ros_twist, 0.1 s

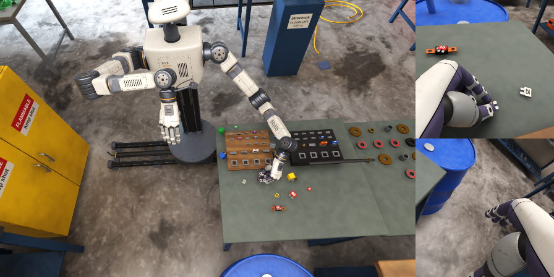R 520 19 1220, 0 0 -100, 100 0 0, 96, tips 15 -12 123, 21 106 124, 4 106 125, -13 107 122, -28 104 102. L 632 400 896, 3 -65 -76, -100 -4 -1, 0, tips 16 -42 124, 16 -59 126, 7 -44 74, -10 -41 66, -21 -39 59. Base. Camera 1036 154 2019, -50 -1 -86, 5 100 -4

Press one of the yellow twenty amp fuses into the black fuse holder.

right_twist: {linear: {x: 0.000, y: 0.000, z: 0.000}, angular: {x: 0.00, y: 0.00, z: 0.00}}
right_gripper: {position: 0.096}
right_thumb: {thumb_x: 0.000, thumb_y: 0.000, thumb_z: 0.000}
right_index: {index_x: 0.000, index_y: 0.000, index_z: 0.000}
right_middle: {middle_x: 0.000, middle_y: 0.000, middle_z: 0.000}
right_ring: {ring_x: 0.000, ring_y: 0.000, ring_z: 0.000}
right_little: {little_x: 0.000, little_y: 0.000, little_z: 0.000}
left_twist: {linear: {x: 0.000, y: 0.000, z: 0.024}, angular: {x: 0.00, y: 0.00, z: 0.00}}
left_gripper: {position: 0.000}
left_thumb: {thumb_x: 0.001, thumb_y: -0.025, thumb_z: -0.011}
left_index: {index_x: 0.005, index_y: 0.025, index_z: -0.009}
left_middle: {middle_x: 0.000, middle_y: 0.000, middle_z: 0.000}
left_ring: {ring_x: 0.000, ring_y: 0.000, ring_z: 0.000}
left_little: {little_x: 0.000, little_y: 0.000, little_z: 0.000}
cmd_vel: {linear: {x: 0.000, y: 0.000}, angular: {z: 0.00}}
